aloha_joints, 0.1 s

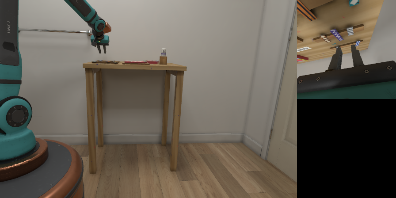R joints 5 2 113 33 28 -46, 791 -8 877, 66 20 -73, -29 96 0, 25. Camera -444 -681 869, 94 25 -23, 26 -96 3
[0.088, 0.037, 1.969, 0.577, 0.482, -0.806, 0.23]

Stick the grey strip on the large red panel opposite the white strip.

[0.055, 0.027, 1.978, 0.540, 0.464, -0.746, 0.23]
